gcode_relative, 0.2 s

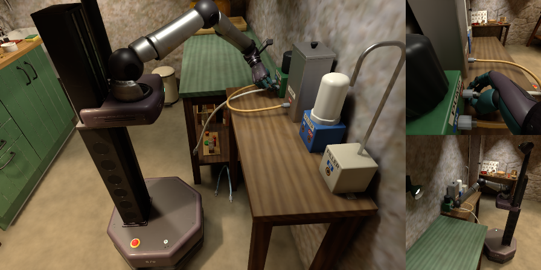R 647 241 844, 60 -16 -78, -26 -97 0, 7, tips 14 39 123, 28 65 127, 6 56 125, -11 43 55, -22 42 51. Base. Camera 333 -790 1402, -3 78 -62, 100 -2 -7

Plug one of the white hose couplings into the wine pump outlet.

G91 G1 X0.7 Y0.1 Z-0.1 A0.0 B0.0 C0.0 S0.0
M100 (thumb) -4.8 -27.4 18.2
M100 (index) 4.2 17.9 8.3
M100 (middle) 1.9 19.0 9.0
M100 (ring) 1.0 -1.5 3.0
M100 (little) 0.5 -1.0 2.4
